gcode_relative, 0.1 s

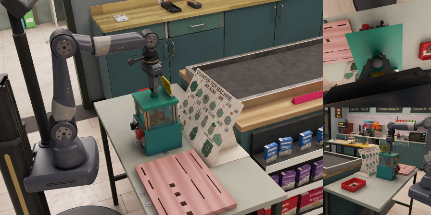R 461 73 1067, 0 0 -100, -37 93 0, 28. Base. Camera 376 -1390 1805, 7 87 -50, 99 -12 -7

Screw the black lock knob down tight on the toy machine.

G91 G1 X0.0 Y0.0 Z0.0 A0.0 B0.0 C1.3 S38.0
